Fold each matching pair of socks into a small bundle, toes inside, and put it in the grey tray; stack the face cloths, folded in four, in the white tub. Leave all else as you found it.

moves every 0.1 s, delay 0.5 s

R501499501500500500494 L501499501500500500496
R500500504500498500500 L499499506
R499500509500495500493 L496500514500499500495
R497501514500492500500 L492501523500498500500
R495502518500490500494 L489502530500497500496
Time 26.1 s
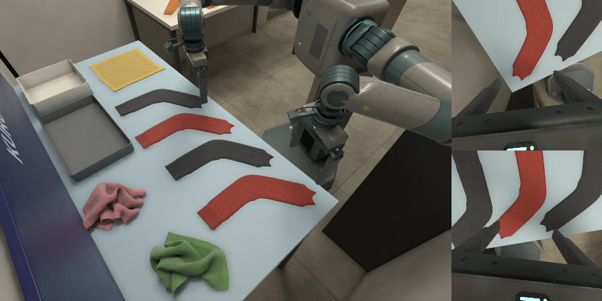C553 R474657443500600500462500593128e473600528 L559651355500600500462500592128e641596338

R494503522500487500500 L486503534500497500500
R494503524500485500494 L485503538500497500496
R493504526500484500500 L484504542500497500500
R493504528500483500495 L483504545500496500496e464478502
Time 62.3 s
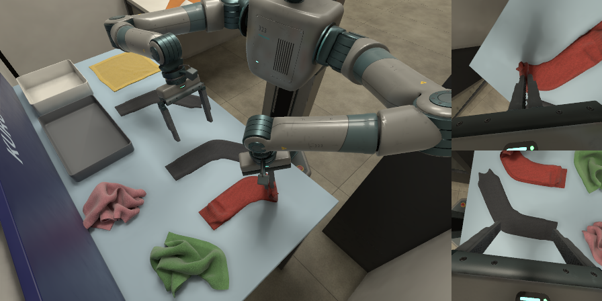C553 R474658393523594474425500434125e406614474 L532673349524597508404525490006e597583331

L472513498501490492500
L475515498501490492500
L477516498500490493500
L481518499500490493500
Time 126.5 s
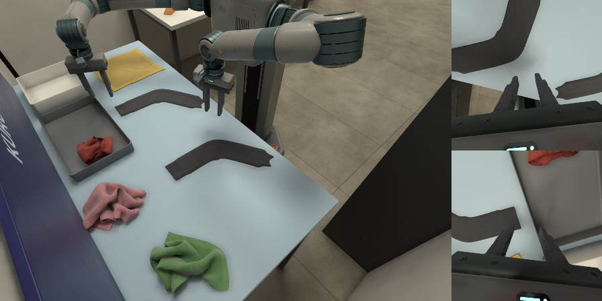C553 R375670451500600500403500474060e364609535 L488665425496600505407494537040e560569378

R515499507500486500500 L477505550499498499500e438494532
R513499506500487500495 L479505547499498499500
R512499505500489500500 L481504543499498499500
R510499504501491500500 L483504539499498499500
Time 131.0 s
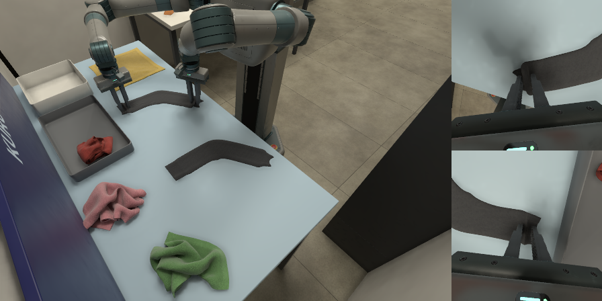C553 R389692457500600499421500438021e364620538 L465692468500600500406500533020e493577404

R505501503 L497502502
R504501503 L497502502500500500503
hold
hold
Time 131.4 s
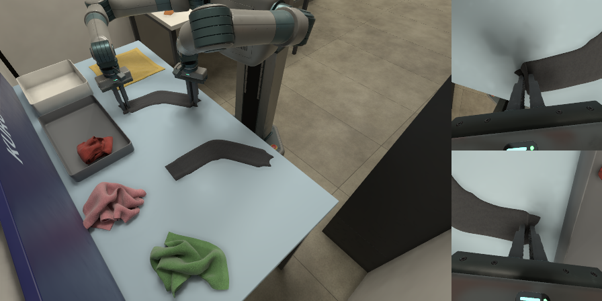C553 R390692457500600500421500438011e364620538 L464692468500600500406500533010e493577404

hold
L501502500500500500495
hold
hold
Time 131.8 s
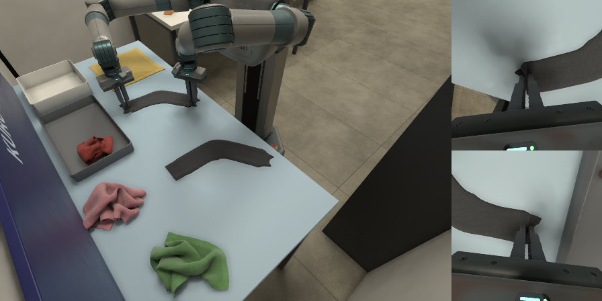C553 R390692458500600499421500438007e364620539 L463692469500600500406500533007e492577405

hold
hold
hold
hold
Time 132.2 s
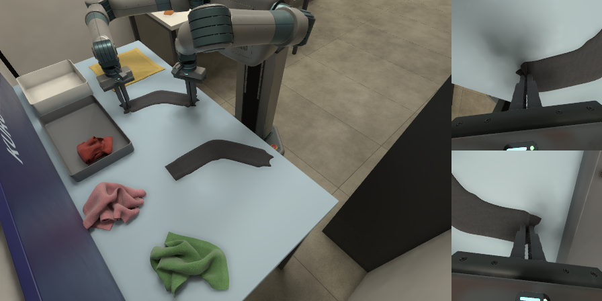C553 R391692458500600499421500438007e364620539 L463692469500600500406500533004e492577405

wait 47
R503492499 L502492498
R504482497 L504482496
R506469494500500500495 L506469493
R508458491 L508459491
R509453490 L509454490
R510452488 L510454488e531468491
R510458486 L511458487
R512464485501500500500 L512464485
R515473481 L515473481
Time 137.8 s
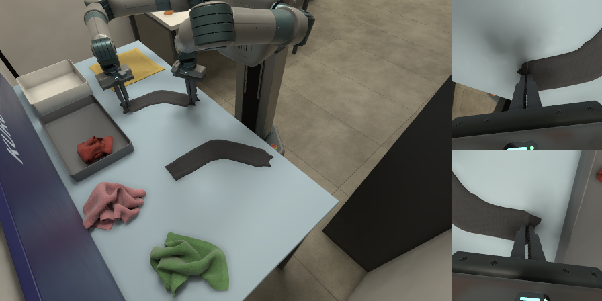C553 R391687457500600500421500438004e364617537 L463687468500600500406500533004e496572403

R518479476e507487469 L519480477
R524484469 L524485470
R528487464 L529488465
R533489458 L533490459
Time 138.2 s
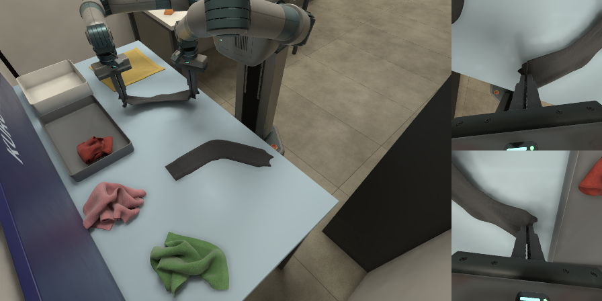C553 R394675454500600499421500438004e364612534 L466675464500600500406500533004e503564401

R537490454 L537491456
R539492452 L539492453e566503473
R540493451499500500500 L541493452e569505475
R540494452 L541495454e569507478
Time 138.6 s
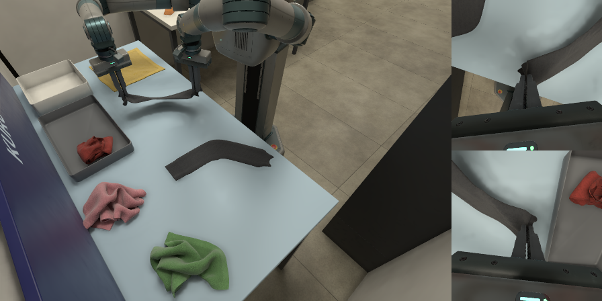C553 R399667446500600500421500438004e367607522 L471667457500600500406500533004e518560395

R540496454 L540496456e568510481
R540498458 L539498459e565513485
R539499461 L538500461e564515488
R540501463 L540502464e564517491
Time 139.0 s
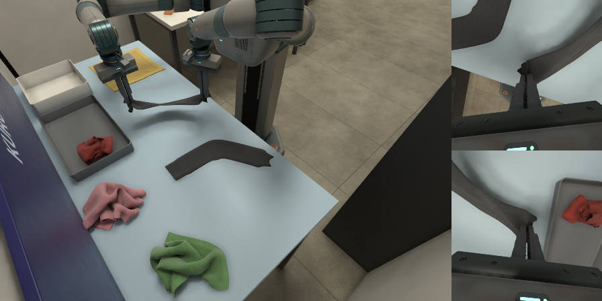C553 R410664432500600501421501438004e373606505 L482664443500600500406499533004e538560386

R542502464 L542503466e565518493
R544503465 L544504467e566520496
R545504467 L545504468e567522499
R545506469 L545506470e566524502
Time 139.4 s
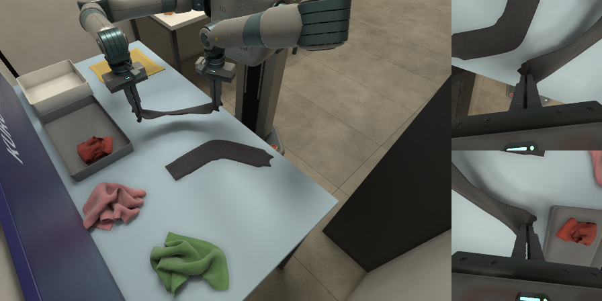C553 R422663418500600500421500438004e382605490 L494663429499600500406499533004e559563381

R544507470 L544507472e563526505
R541508472 L541508474e558526507
R538508474 L538508475e553531508
R533509477 L533509477e547535507
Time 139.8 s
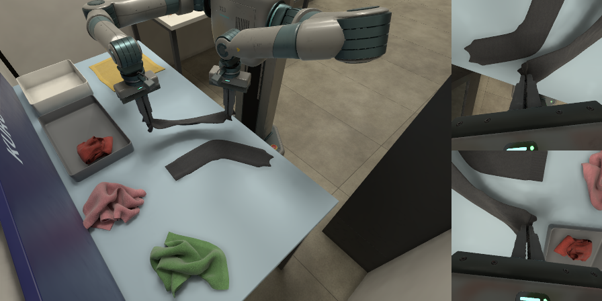C553 R433664408500600500421500438004e390605480 L505664419499600500406499533004e574568379

R528510479 L528510479e540533507
R522512480 L522512480
R516515480 L516515480
R510519480 L511519481
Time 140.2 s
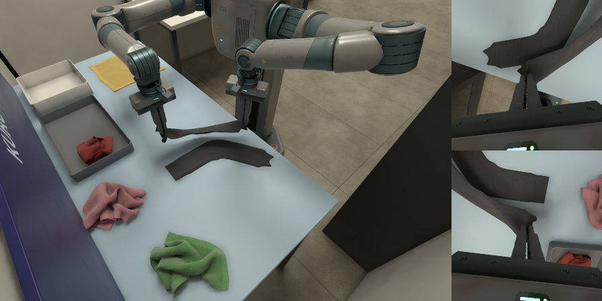C553 R448666397500600500421500438004e404606467 L520667409499600501406499533004e599577381

R506523481 L507522480
R504524482 L504524482
R502525485 L503524484e503521498
R502523488e516511492 L502524488e501522497
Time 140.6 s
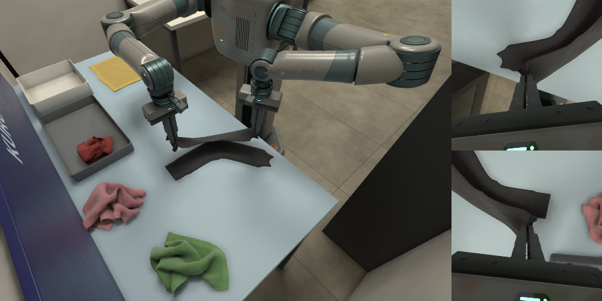C553 R456669390500600500421500438004e410607462 L528670402500600500406499533004e609585383

R502522491 L502523491e500520497
R502522493 L502522492e501514498
R502522494 L502521494
R501520495 L502520495
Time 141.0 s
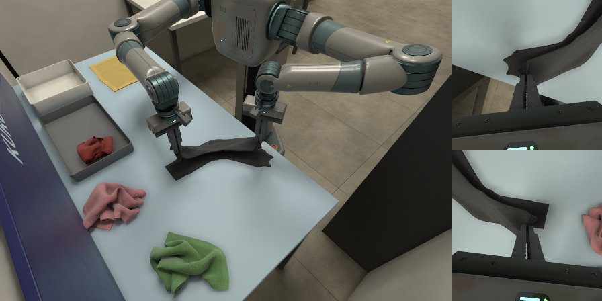C553 R459676384500600500421500438004e416611458 L531676396500600500406500533004e613590383

R501517496 L501518496
R501514497 L501514497
R501511498 L500510498
L500506499
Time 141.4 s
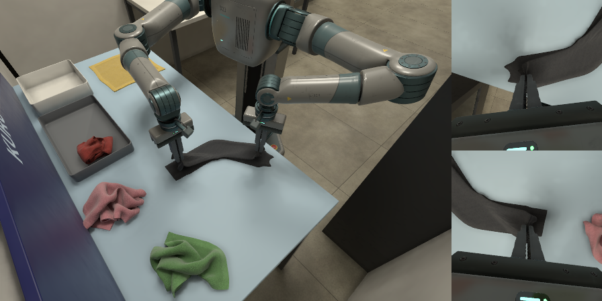C553 R459683380500600500421500438004e420614456 L532684392500600500406500533004e613596383

hold
hold
hold
hold
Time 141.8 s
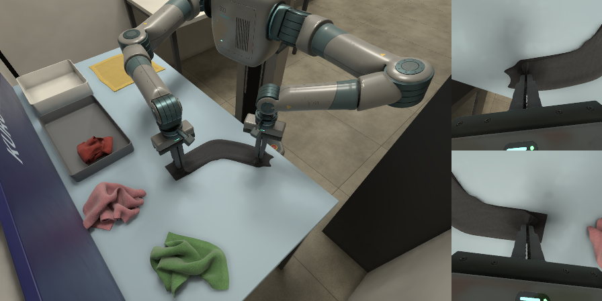C553 R460690378500600500421500438004e423619455 L532690390500600500406500533004e613599382

hold
R499500502
hold
hold
R499500502
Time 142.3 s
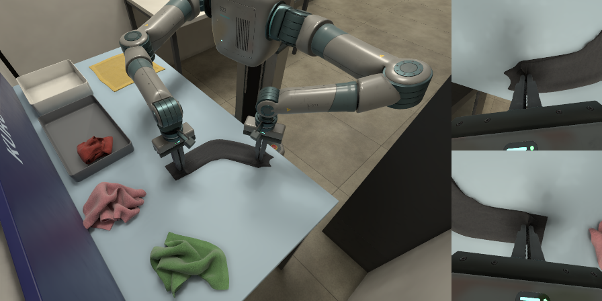C553 R460691378500600500421500438004e423619455 L532691390500600500406500533004e613599382

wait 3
R498500501500500500510 L502499501500500500510
R497500499500500500512 L503499500500500500513
R496500498 L504499500
R496499498500500500509 L505500500500500500509
R496499498 L505500499
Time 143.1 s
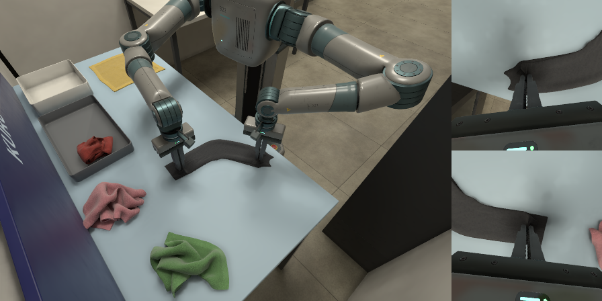C553 R460691378500600500421500438004e422619455 L532691390500600500406500533004e613599382

R496499498500500500508 L506500499500500500508
R496499498 L506500499
R496500498500500500509 L505500499500500500509
R495500498 L505500499
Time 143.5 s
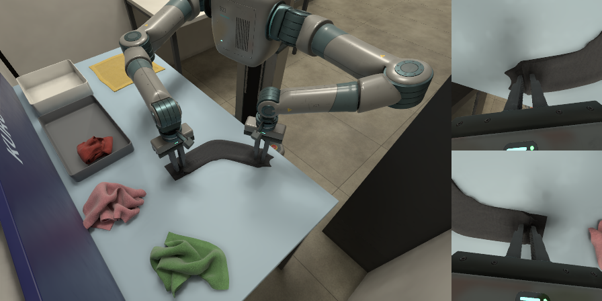C553 R459691378500600500421500438016e423620455 L533691390500600500406500533017e614600382

R495500498 L505499500
L504499500
R498499500
R500494501 L502495500
